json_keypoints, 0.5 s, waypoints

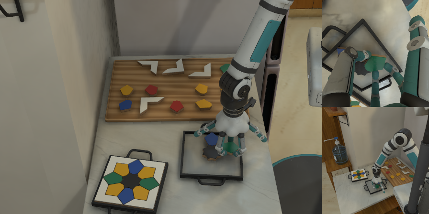R 381 293 51, 0 -1 -100, -7 100 -1, 42, tips 0 -29 146, 103 -33 138, 17 24 147, -17 24 146, -107 -35 134. Base. Camera 347 1320 1138, 17 -72 -67, -98 -20 -4
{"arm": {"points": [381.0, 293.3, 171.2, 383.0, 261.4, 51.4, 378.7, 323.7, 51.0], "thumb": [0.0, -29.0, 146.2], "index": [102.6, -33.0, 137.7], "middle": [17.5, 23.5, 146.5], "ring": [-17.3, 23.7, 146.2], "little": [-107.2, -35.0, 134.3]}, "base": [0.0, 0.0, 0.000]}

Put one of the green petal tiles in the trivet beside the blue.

{"arm": {"points": [380.8, 295.0, 167.8, 382.4, 271.4, 47.8, 377.8, 318.5, 47.8], "thumb": [0.0, -26.7, 145.3], "index": [102.3, -32.8, 137.9], "middle": [15.7, 22.3, 145.9], "ring": [-15.7, 21.9, 145.2], "little": [-107.4, -35.1, 134.4]}, "base": [-0.1, 0.0, 0.000]}
